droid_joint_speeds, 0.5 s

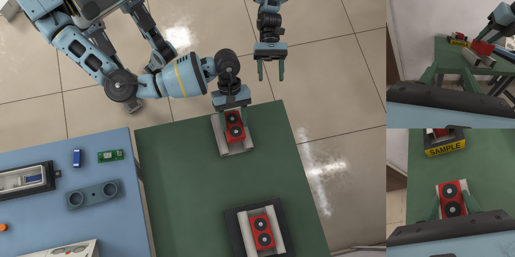R joints 114 -4 -73 65 32 -99 -97, 678 9 106, 60 -27 -75, -42 -91 -1, 55. L joints 95 65 -89 105 -93 -16 -16, 615 237 44, 78 -63 -9, -63 -78 -1, 60. Torso joints 321. Camera 885 -314 1227, -24 18 -95, 62 78 0

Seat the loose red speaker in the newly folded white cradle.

[-0.08, 0.02, -0.04, 0.01, -0.04, 0.06, 0.02, 0.59, 0.00, 0.00, 0.00, 0.00, 0.00, 0.00, 0.00, 0.46, 0.000]
